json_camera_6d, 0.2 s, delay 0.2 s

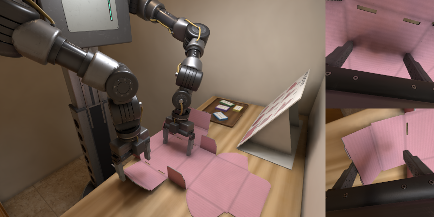R -87 182 567, 7 88 48, 65 -40 64, 96. L 58 157 739, -8 94 32, 75 27 -60, 110. Base. Camera 488, -3 -89 -45
{"right": {"position": [-0.087, 0.182, 0.567], "rotation": [-0.755, -0.270, 0.597, 0.652, -0.401, 0.643], "gripper": 0.096}, "left": {"position": [0.058, 0.157, 0.739], "rotation": [0.651, -0.197, 0.733, 0.754, 0.270, -0.598], "gripper": 0.110}, "base": [0.000, 0.000, 0.000]}

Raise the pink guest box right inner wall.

{"right": {"position": [-0.068, 0.173, 0.582], "rotation": [-0.755, -0.274, 0.596, 0.646, -0.467, 0.603], "gripper": 0.080}, "left": {"position": [0.058, 0.170, 0.745], "rotation": [0.651, -0.193, 0.734, 0.755, 0.270, -0.598], "gripper": 0.110}, "base": [0.000, 0.000, 0.000]}
